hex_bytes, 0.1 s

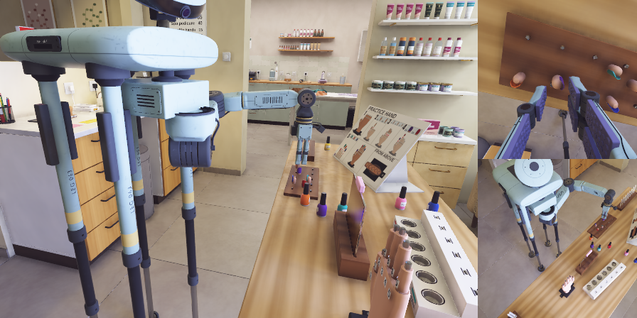R 259 371 1078, 0 100 0, -1 0 -100, 29. Base. Camera 451, 1 33 94, 100 -2 0

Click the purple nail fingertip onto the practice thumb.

7F97F888080380181DC22800800800
